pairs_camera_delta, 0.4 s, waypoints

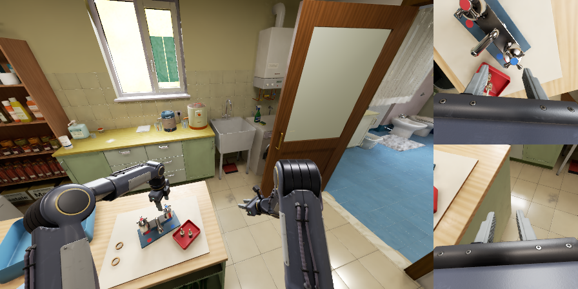R 144 325 795, -51 26 82, 75 -33 57, 34. L -274 302 743, 0 86 51, 17 -50 85, 56. Base. Camera 822, 0 -86 -51

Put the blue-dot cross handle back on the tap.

R: position x=+0 y=+0 z=+0 rotation rx=-0.5 ry=+0.3 rz=-0.1 | L: position x=-8 y=+22 z=-89 rotation rx=-0.1 ry=-0.1 rz=-0.3 grip=+24 | base forward=+0 left=+0 turn_left=+0.0
